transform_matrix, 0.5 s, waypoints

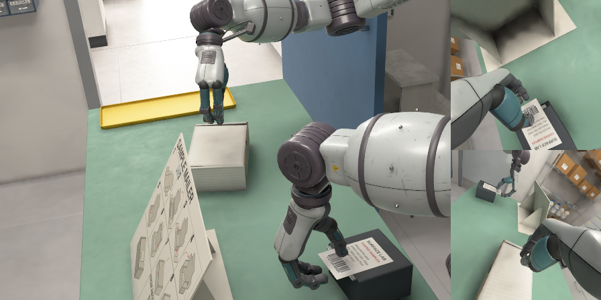R 688 -268 1022, 3 7 -100, 40 91 8, 0, tips 21 50 153, 30 65 155, 6 63 154. L 595 231 945, -59 -6 -81, -80 -9 59, 37, tips 21 -29 153, 29 -87 154, 6 -87 154. Base. Camera 893 1017 1675, -14 -85 -50, -97 22 -9
right matrix: -0.915 0.402 0.034 0.688 0.404 0.912 0.071 -0.268 -0.002 0.079 -0.997 1.022; gripper: 0.000; thumb: 0.021 0.050 0.153; index: 0.030 0.065 0.155; middle: 0.006 0.063 0.154
left matrix: 0.105 -0.802 -0.588 0.595 -0.994 -0.088 -0.058 0.231 -0.005 0.591 -0.806 0.945; gripper: 0.037; thumb: 0.021 -0.029 0.153; index: 0.029 -0.087 0.154; middle: 0.006 -0.087 0.154
base: 0.000 0.000 0.000

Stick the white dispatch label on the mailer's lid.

right thumb: 0.021 0.052 0.152; index: 0.030 0.063 0.154
left matrix: 0.106 -0.802 -0.588 0.595 -0.994 -0.088 -0.059 0.231 -0.005 0.591 -0.806 0.946; gripper: 0.024; thumb: 0.022 -0.036 0.153; index: 0.029 -0.080 0.154; middle: 0.006 -0.079 0.154
